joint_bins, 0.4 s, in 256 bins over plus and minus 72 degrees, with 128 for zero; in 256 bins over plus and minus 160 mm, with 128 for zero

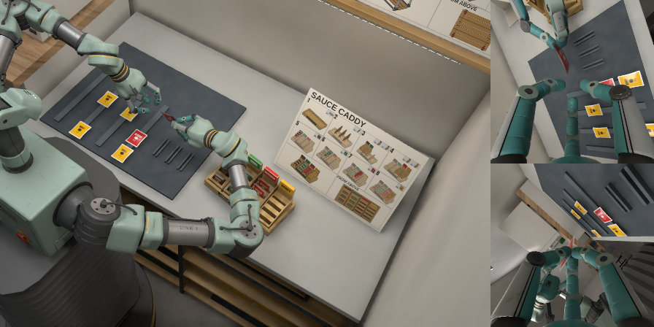R joints 62 51 -69 103 -70 51 3, 500 -80 184, 9 91 -40, -97 -1 -24, 0, tips 0 -10 147, 6 4 146, -6 4 146. L joints 105 31 -101 119 -117 68 -98, 483 18 224, 30 -38 -88, -95 -19 -24, 27, tips 0 23 146, 18 -10 146, -19 -10 146. Torso joints 344. Base. Camera -289 -754 1575, 48 26 -84, 58 -81 9

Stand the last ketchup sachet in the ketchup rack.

161 139 108 130 97 165 145 0 128 128 128 128 128 128 128 128 128 120 123 123 122 126 144 178 110 128 132 128 133 126 128 125 126 128 128 128 128 128
